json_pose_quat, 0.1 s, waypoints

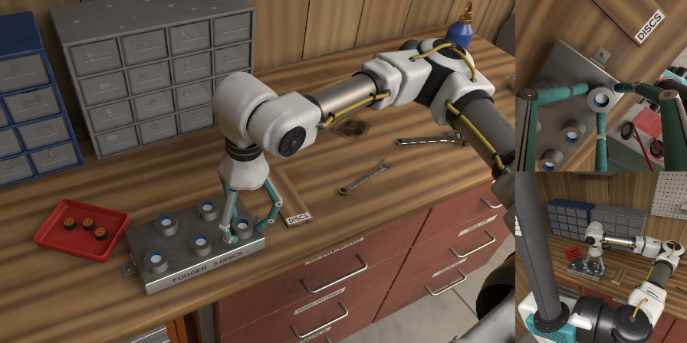R 479 31 51, 0 0 -100, -100 4 0, 46, tips 0 -30 199, 25 15 200, -25 14 199. Camera 64 313 725, 56 -42 -72, -57 -82 4
{"arm": {"position": [0.479, 0.031, 0.051], "rotation": [0.000, 0.694, -0.720, -0.001], "gripper": 0.046, "thumb": [0.000, -0.030, 0.199], "index": [0.025, 0.015, 0.200], "middle": [-0.025, 0.014, 0.199]}}

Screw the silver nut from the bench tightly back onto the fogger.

{"arm": {"position": [0.479, 0.030, 0.051], "rotation": [0.000, 0.897, -0.442, -0.002], "gripper": 0.036, "thumb": [0.000, -0.026, 0.199], "index": [0.020, 0.012, 0.200], "middle": [-0.021, 0.012, 0.199]}}
